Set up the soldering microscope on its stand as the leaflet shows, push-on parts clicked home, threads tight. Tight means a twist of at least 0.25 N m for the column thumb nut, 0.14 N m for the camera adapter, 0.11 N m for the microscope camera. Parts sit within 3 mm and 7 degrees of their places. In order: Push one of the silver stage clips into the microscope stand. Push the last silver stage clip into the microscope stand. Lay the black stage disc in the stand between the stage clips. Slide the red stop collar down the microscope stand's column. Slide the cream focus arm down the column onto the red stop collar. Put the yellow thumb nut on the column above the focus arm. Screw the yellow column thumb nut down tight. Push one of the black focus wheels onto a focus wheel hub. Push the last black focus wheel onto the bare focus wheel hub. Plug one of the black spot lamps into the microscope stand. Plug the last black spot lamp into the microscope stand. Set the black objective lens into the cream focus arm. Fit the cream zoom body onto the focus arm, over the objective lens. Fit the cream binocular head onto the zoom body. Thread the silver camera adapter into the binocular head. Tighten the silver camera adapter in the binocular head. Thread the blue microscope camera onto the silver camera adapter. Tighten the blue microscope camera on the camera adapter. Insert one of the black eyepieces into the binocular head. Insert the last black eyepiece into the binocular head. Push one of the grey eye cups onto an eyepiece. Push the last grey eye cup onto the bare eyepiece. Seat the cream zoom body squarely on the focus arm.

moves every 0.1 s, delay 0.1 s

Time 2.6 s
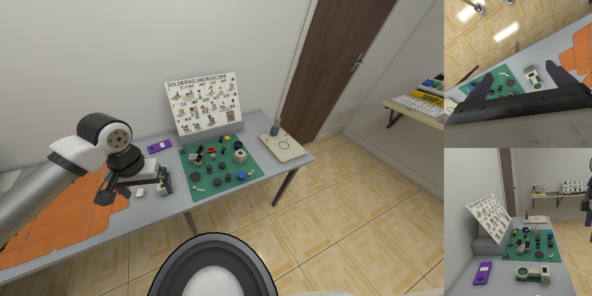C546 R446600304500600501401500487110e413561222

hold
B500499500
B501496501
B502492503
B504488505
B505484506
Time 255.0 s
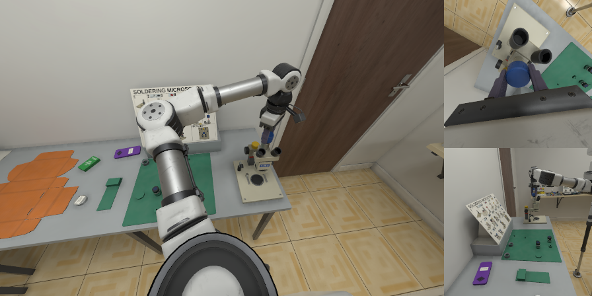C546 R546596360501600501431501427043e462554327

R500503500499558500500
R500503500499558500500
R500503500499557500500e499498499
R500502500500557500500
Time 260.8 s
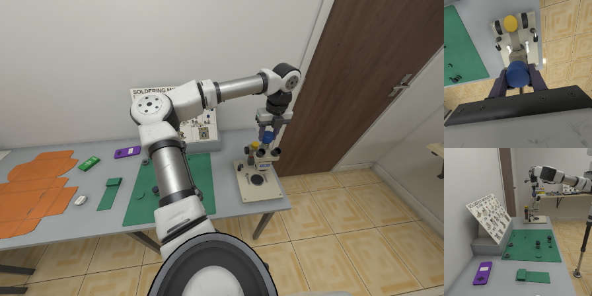C546 R546596360501600501600499505043e462548325

R500507500499554500500
R500507499500553500500
R500507499500553500500e499505501
R500507500499554500500e499499499
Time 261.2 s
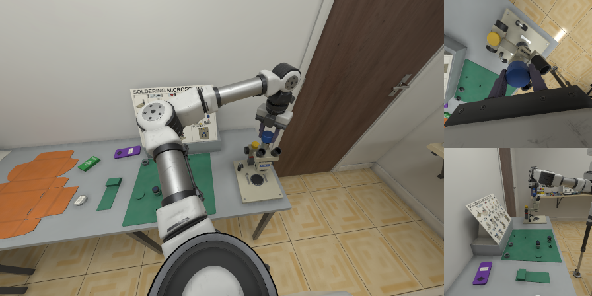C546 R546596360501600501575500434043e462554327

R500507500499554500500
R500507499500554500500
R500507499500554500500e499500500
R500507500499554500500e499497499
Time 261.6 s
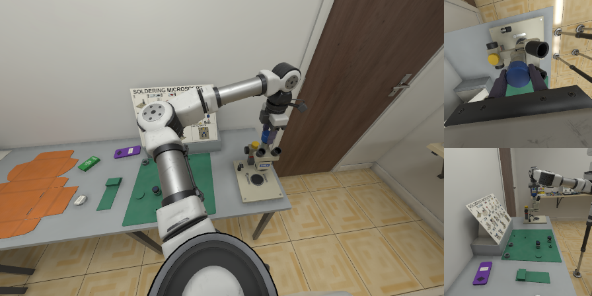C546 R546596360501600501507501400043e462555327

R500507500499554500500e500504501
R500507500500554500500e500509502
R500507500500554500500e500500500
R500507500499554501500
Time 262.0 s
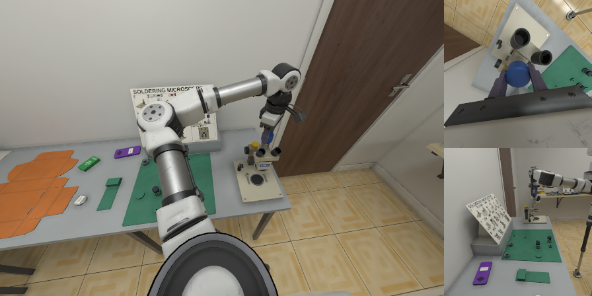C546 R546596360501600501435501424043e462554327

R500507500500554501500
R500507500500551500500e500504501
R500507500499538500500e499494498
R500507500500524500500e499494498
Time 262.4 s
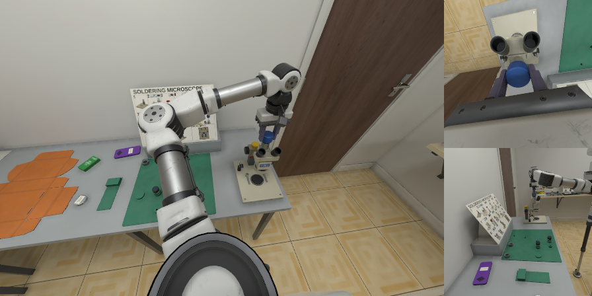C546 R546596360501600500401501490043e462555328

R500507500500517500500
R500507500499516500500
R500507500500516501500
R500507500500516500500
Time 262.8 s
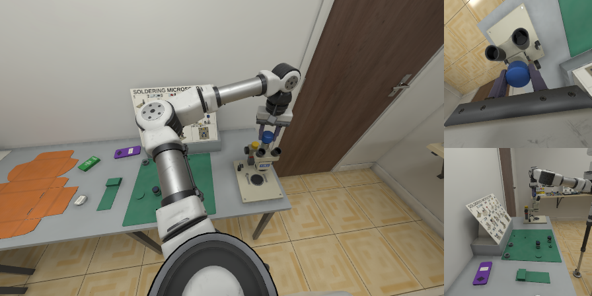C546 R546596360501600500402501520043e462553327

R500507500500516500500
R500507500500516501500
R500507500500516500500
R500507500500515500500
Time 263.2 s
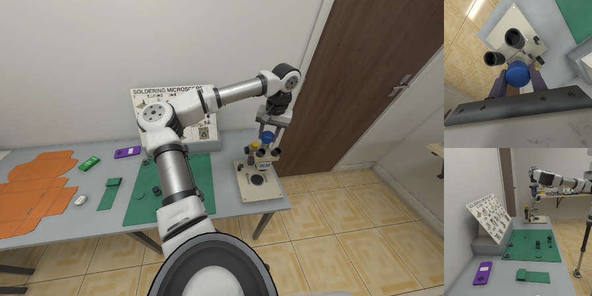C546 R546596360501600500409500541043e462555328

hold
R500507500500504501500
hold
hold
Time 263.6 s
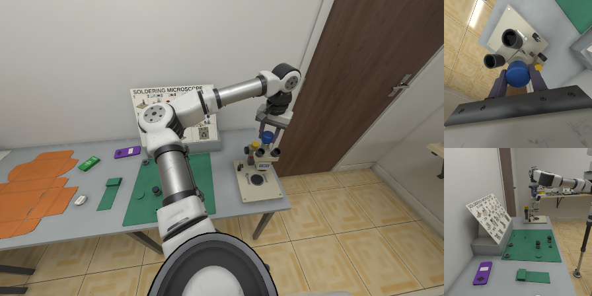C546 R546596360501600500415501552043e462556328

R500503500
R500500500500500500512
hold
hold
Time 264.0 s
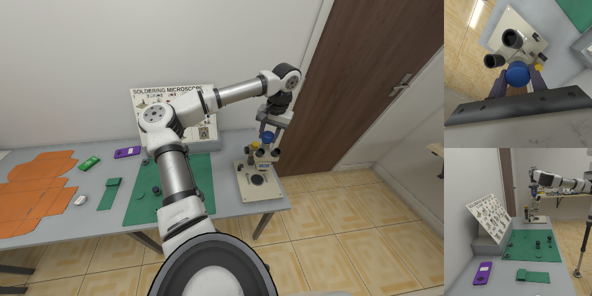C546 R546596359501600500415501552043e462555327

hold
hold
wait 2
R500499500499500500460
R500499500499500500460
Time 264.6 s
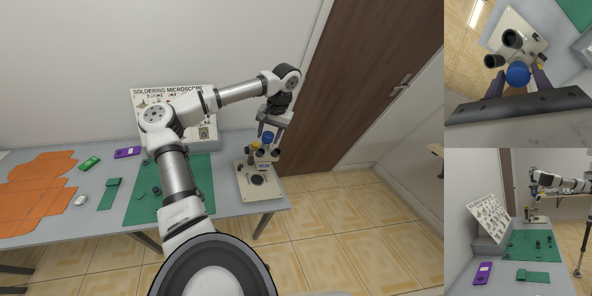C546 R546596359501600500415501552055e462555327

R500500500500500500460
hold
hold
R500500501500500500490
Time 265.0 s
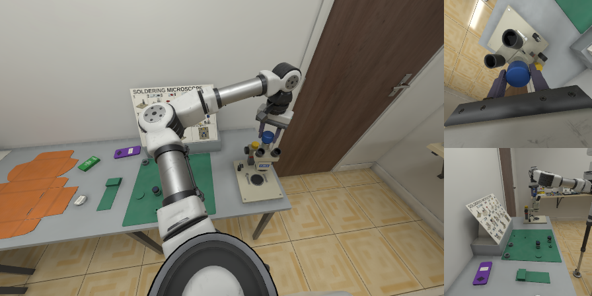C546 R546596359501600500415501552043e462555328

R500500501500500500490
R500502500500500500490
R500505500
R500507500
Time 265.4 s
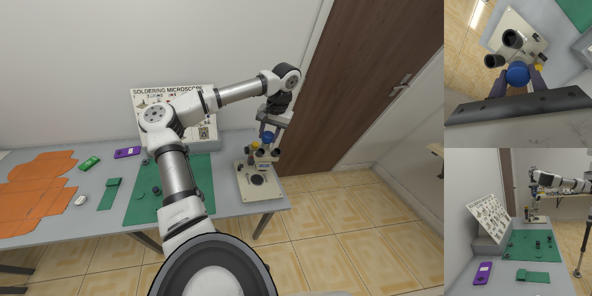C546 R546596359501600500415501552043e462555328

R500509500500501500500
R500509500500505500500
R500509500500508500500
R500509500500507500500
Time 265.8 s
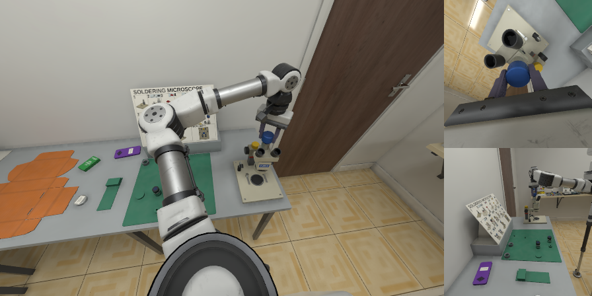C546 R546596360501600500416501554043e462556328

hold
hold
R499505500500501500500
R500501500500500500512
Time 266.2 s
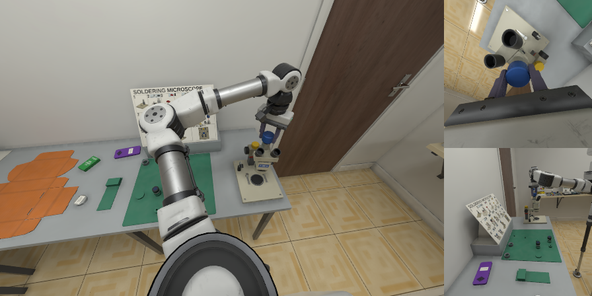C546 R546596359501600500419501558043e462556328

R500500500
hold
hold
hold
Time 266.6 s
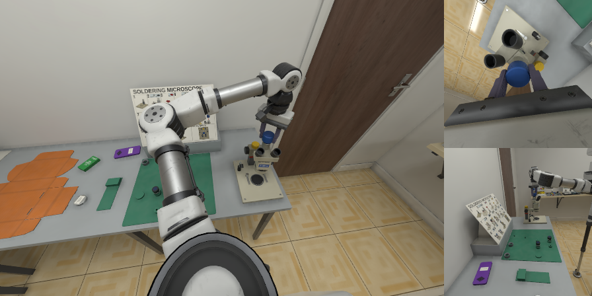C546 R546596359501600500419501558050e462556328

hold
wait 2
R500490500
R499478500
R497465499500499500500
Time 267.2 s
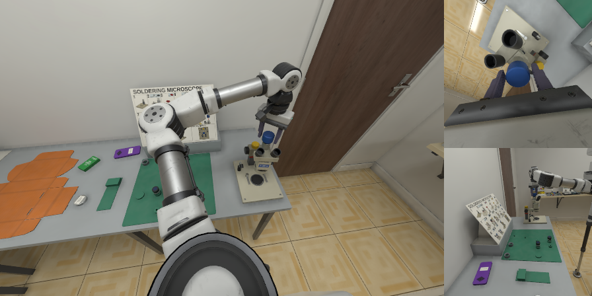C546 R546594359501600500419501558055e462555327

R492463497500497500495
R474480491500491501500
R457504484500486501500e459492475
R449522480500484500500e448494466
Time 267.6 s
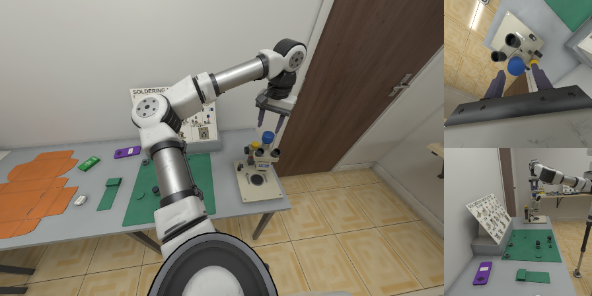C546 R541582357501600500415500553055e460549325

R449530480499484500500e450502465
R451532480499483500500
R451533481499483500500
R451532480500484500500
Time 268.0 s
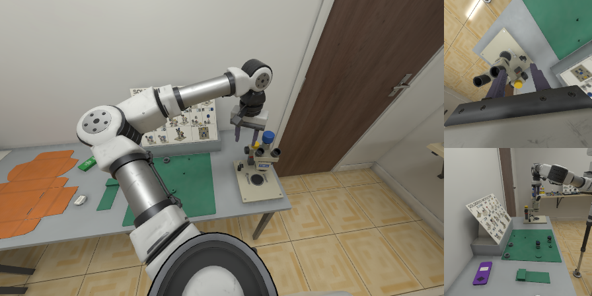C546 R520593349501600501405500532050e439549310

R451532480500484500500
R452532480499484500500
R451532481499484501500
R451532481500484501500
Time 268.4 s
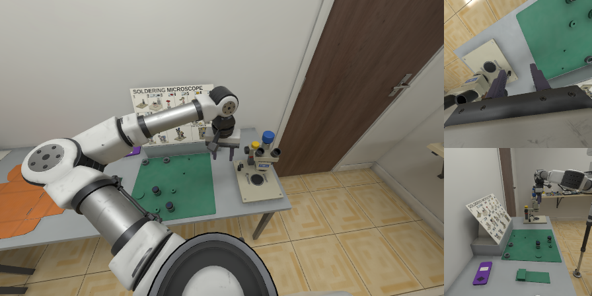C546 R499606341501600501400501508050e422557293

R451531481500484500500
R452531481500483500500
R452532481500483500500
R452532481500484501500
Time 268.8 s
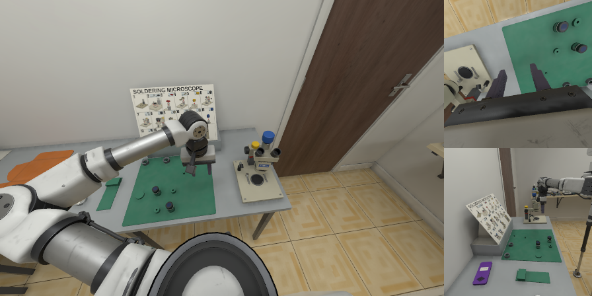C546 R478620333501600501401501484050e412565271

R452531481500484500500
R452531481500484500500
R452531482500484500500
R458529484500486501500
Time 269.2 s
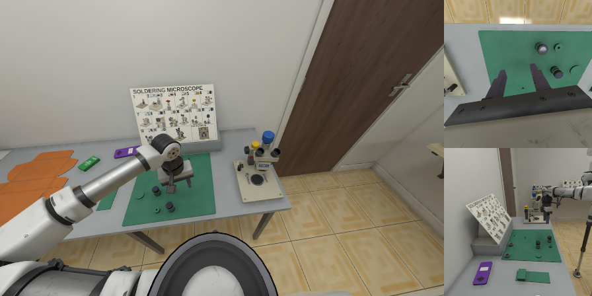C546 R458634325501600501408501461050e408572249

R466526486500489501500
R479524491500493501500
R491521497500497500500
R498512500
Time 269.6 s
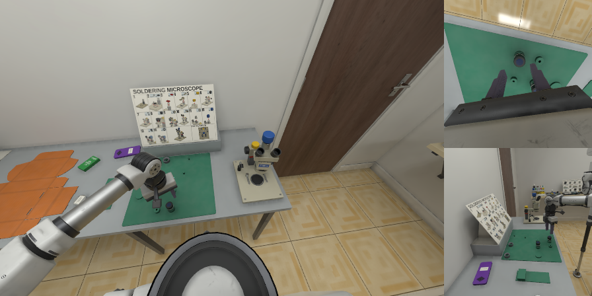C546 R443645319500600501416500446050e408577236

hold
R500500500
hold
R500502500
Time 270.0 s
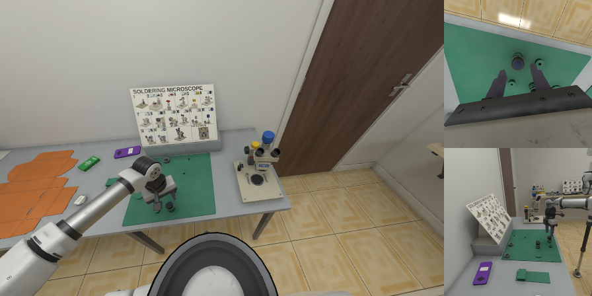C546 R442648319500600501416500446050e408579235

R500507499
R500513499
R500516499
R500515499
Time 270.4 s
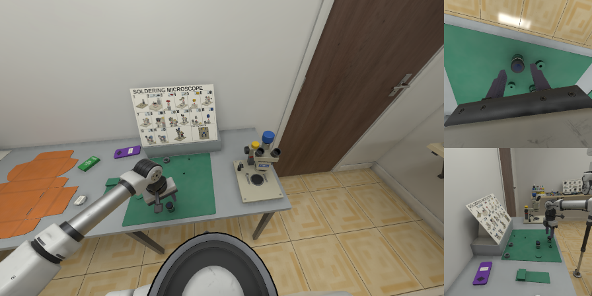C546 R442652319500600501416500446050e409580235

R500513499
R500512500
R500508500e501507501
hold
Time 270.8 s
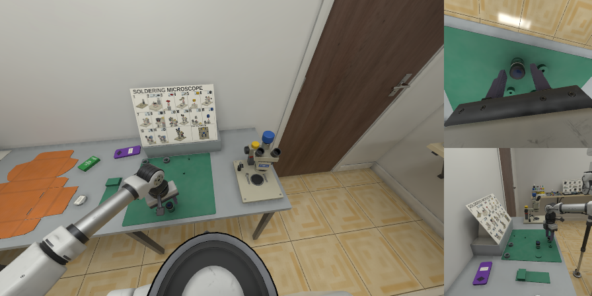C546 R442658319500600501416500446050e409583236

R500500500
R500500500500500500460
R500500500500500500460
R500500500500500500460
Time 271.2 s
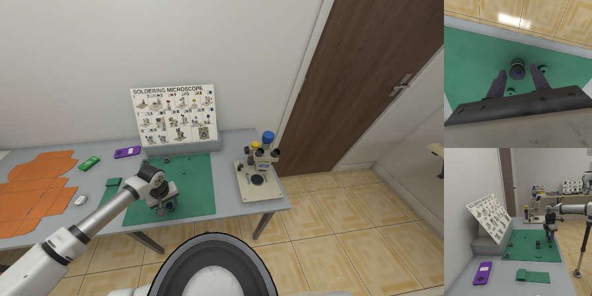C546 R442658319500600501416500446048e409584235

R500500500500500500460
R500500500
hold
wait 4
R500489500
